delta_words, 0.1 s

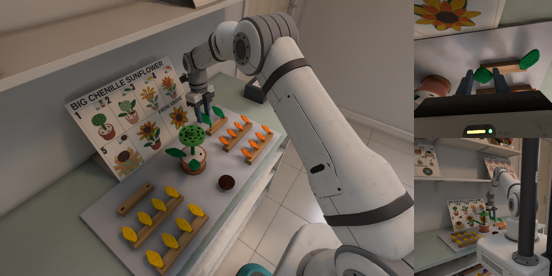R -4 556 669, 14 98 -11, 64 0 77, 39. Base. Camera 644, 1 71 70, 100 -2 0

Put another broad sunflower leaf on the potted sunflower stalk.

R right 8 up 22 near 20 cw 12 close 39
